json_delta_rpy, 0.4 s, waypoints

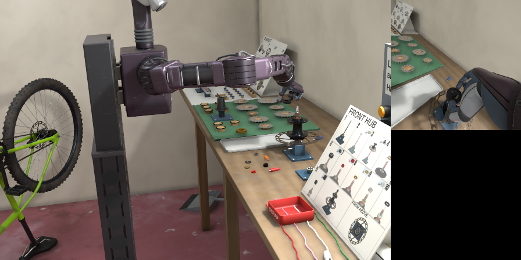R 531 -73 204, -14 34 -93, 93 38 0, 17, tips 14 18 91, 14 59 92, 5 38 54, -8 35 48, -18 35 43. Base. Camera -22 -1746 673, 12 94 -30, 99 -15 -6

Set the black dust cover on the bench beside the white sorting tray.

{"arm": {"position": {"x": -105.5, "y": 29.7, "z": -33.4}, "rotation": {"roll": 0.1, "pitch": 0.1, "yaw": 0.1}, "grip": 0.03, "thumb": {"thumb_x": -0.2, "thumb_y": 2.6, "thumb_z": -1.4}, "index": {"index_x": 0.7, "index_y": -4.4, "index_z": -1.6}, "middle": {"middle_x": 0.0, "middle_y": 0.0, "middle_z": -0.1}, "ring": {"ring_x": -0.1, "ring_y": -0.7, "ring_z": 0.7}, "little": {"little_x": 0.2, "little_y": 0.0, "little_z": -0.1}}, "base": {"forward": 0.1, "left": 0.0, "turn_left": 0.0}}
